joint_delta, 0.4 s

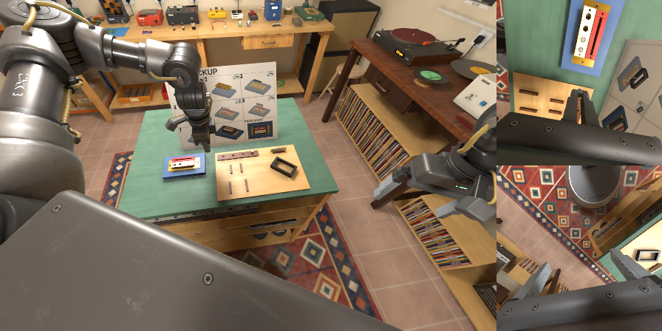R joints 116 39 -94 136 -84 23 -173, 390 -238 236, 0 0 -100, 0 100 0, 110. L joints 106 45 -117 114 -71 4 97, 476 320 99, 0 0 -100, 87 49 0, 8. Torso joints 747. Base. Head 21 54. Camera 119 26 593, 55 21 -81, 35 -94 0

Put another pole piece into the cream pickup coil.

R499501499500500498499500 L532638454575489468431492
